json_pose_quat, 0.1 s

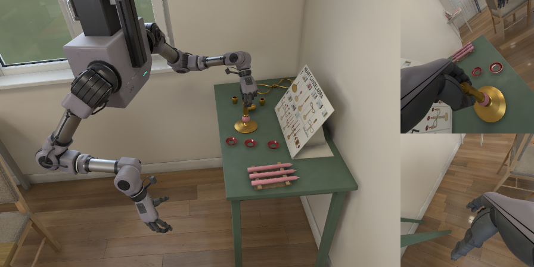R 241 -297 70, 36 55 -75, 26 -83 -49, 96, tips 15 -12 123, 26 105 124, 5 106 125, -16 106 122, -40 102 103. L 433 376 149, -2 1 -100, -45 89 2, 24, tips 15 -27 124, 22 -67 126, 5 -66 125, -12 -42 56, -28 -40 50. Base. Camera 661 -943 1033, -28 73 -62, 96 27 -10
{"right": {"position": [0.241, -0.297, 0.070], "rotation": [0.278, -0.933, -0.076, -0.214], "gripper": 0.096, "thumb": [0.015, -0.012, 0.123], "index": [0.026, 0.105, 0.124], "middle": [0.005, 0.106, 0.125], "ring": [-0.016, 0.106, 0.122], "little": [-0.040, 0.102, 0.103]}, "left": {"position": [0.433, 0.376, 0.149], "rotation": [0.007, 0.232, -0.973, -0.007], "gripper": 0.024, "thumb": [0.015, -0.027, 0.124], "index": [0.022, -0.067, 0.126], "middle": [0.005, -0.066, 0.125], "ring": [-0.012, -0.042, 0.056], "little": [-0.028, -0.040, 0.050]}, "base": [0.000, 0.000, 0.000]}

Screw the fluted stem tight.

{"right": {"position": [0.242, -0.297, 0.070], "rotation": [0.277, -0.934, -0.075, -0.215]}, "left": {"position": [0.433, 0.375, 0.149], "rotation": [0.004, 0.451, -0.892, -0.004], "gripper": 0.032, "thumb": [0.015, -0.024, 0.125], "index": [0.022, -0.071, 0.125], "middle": [0.005, -0.070, 0.125], "ring": [-0.012, -0.041, 0.060], "little": [-0.028, -0.039, 0.054]}}
